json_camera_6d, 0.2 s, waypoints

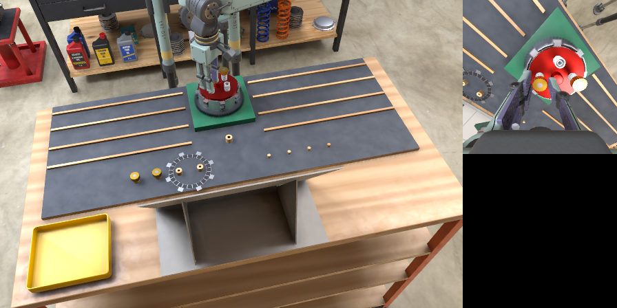R -60 -214 1162, 3 61 79, 55 -67 50, 30. Base. Camera 926, -3 -61 -79
{"arm": {"position": [-0.060, -0.214, 1.162], "rotation": [-0.834, -0.421, 0.356, 0.551, -0.669, 0.499], "gripper": 0.030}, "base": [0.000, 0.000, 0.000]}

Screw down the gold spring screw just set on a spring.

{"arm": {"position": [-0.060, -0.214, 1.162], "rotation": [-0.998, -0.033, 0.061, 0.064, -0.790, 0.610], "gripper": 0.030}, "base": [0.000, 0.000, 0.000]}
